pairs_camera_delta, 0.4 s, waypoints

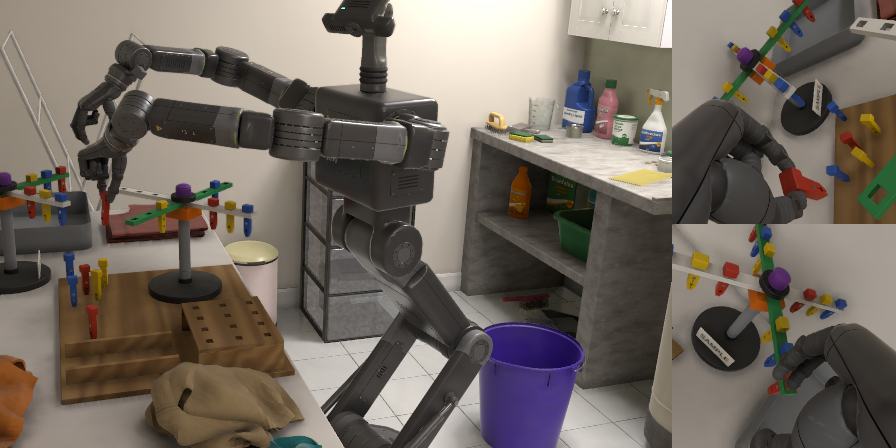R -594 -215 1968, -4 95 30, -85 13 -51, 44, tips 15 18 124, 24 76 126, 6 76 125, -10 40 66, -22 39 60. L -470 -64 1614, -17 92 35, 70 36 -61, 8, tips 15 -30 124, 17 -60 125, 6 -45 63, -10 -43 56, -22 -42 51. Base. Camera 1542, 4 -95 -30

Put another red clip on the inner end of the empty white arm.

R: position x=+0 y=+0 z=+0 grip=+1 thumb thumb_x=+0 thumb_y=-1 thumb_z=+1 index index_x=+0 index_y=+1 index_z=+0 middle middle_x=+0 middle_y=+0 middle_z=+0 little little_x=+0 little_y=+0 little_z=+0 | L: position x=+30 y=-61 z=+106 rotation rx=-0.9 ry=-6.0 rz=-6.2 grip=-8 thumb thumb_x=+3 thumb_y=-17 thumb_z=-5 index index_x=+2 index_y=+16 index_z=-6 middle middle_x=+0 middle_y=+0 middle_z=+0 ring ring_x=+0 ring_y=+0 ring_z=+0 little little_x=+0 little_y=+0 little_z=+0 | base forward=+0 left=+0 turn_left=+0.0
